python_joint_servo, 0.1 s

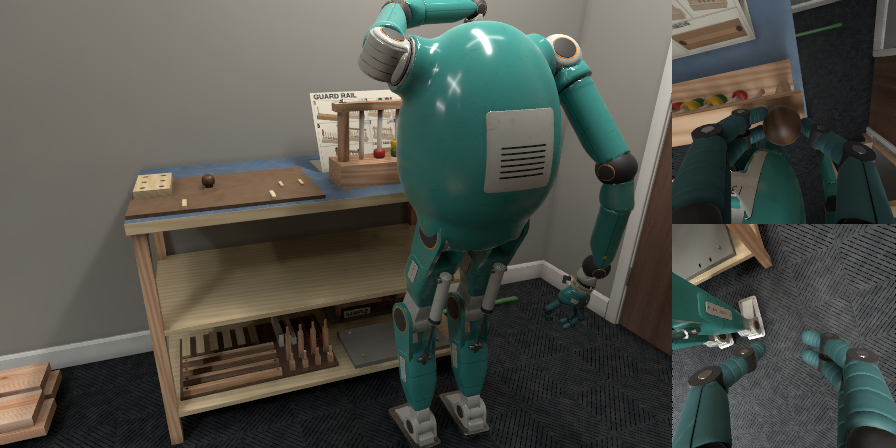R joints -33 17 -15 51 136 -15 -15, -99 -324 413, 30 13 -94, -24 -95 -21, 39, tips 0 -29 145, 12 28 147, -12 28 147. L joints 122 3 -72 64 108 -93 162, 333 -213 1096, 0 0 -100, -27 -96 0, 33, tips 0 25 145, 12 -25 146, -12 -26 146. Torso joints 486. Base. Camera -1053 707 1237, 89 -29 -37, -31 -95 -1
right.servo_j([-0.575, 0.303, -0.256, 0.894, 2.377, -0.259, -0.255])
right.gripper.move(0.039)
right.move_thumb(0.000, -0.029, 0.145)
right.move_index(0.012, 0.028, 0.147)
right.move_middle(-0.012, 0.028, 0.147)
left.servo_j([2.124, 0.052, -1.255, 1.121, 1.892, -1.622, 2.832])
left.gripper.move(0.033)
left.move_thumb(0.000, 0.025, 0.145)
left.move_index(0.012, -0.025, 0.146)
left.move_middle(-0.012, -0.026, 0.146)
torso.move(0.486)
base.move(0.000, 0.000, 0.000)

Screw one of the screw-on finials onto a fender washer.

right.servo_j([-0.575, 0.304, -0.257, 0.895, 2.377, -0.258, -0.254])
right.gripper.move(0.040)
right.move_index(0.012, 0.028, 0.146)
right.move_middle(-0.012, 0.028, 0.146)
left.servo_j([2.106, 0.050, -1.235, 1.130, 1.868, -1.633, 2.414])
left.gripper.move(0.019)
left.move_thumb(0.000, 0.012, 0.141)
left.move_index(0.012, -0.014, 0.143)
left.move_middle(-0.012, -0.014, 0.143)
